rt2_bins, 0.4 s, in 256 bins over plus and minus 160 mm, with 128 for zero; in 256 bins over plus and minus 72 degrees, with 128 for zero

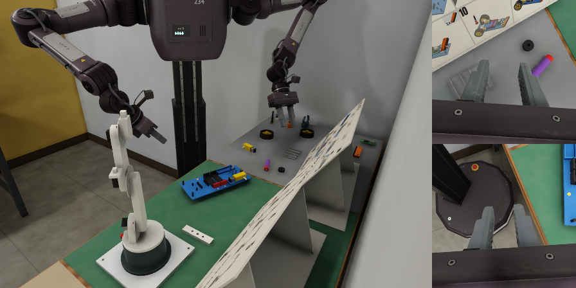R 319 -139 147, -30 57 -76, 89 46 -1, 23. L 298 346 156, 57 6 -82, 20 -98 6, 35. Base. Camera 1170 -109 546, -88 17 -45, 19 98 0

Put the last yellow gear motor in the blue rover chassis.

0 128 128 128 128 128 128 202 128 128 128 128 128 128 174 146 51 141
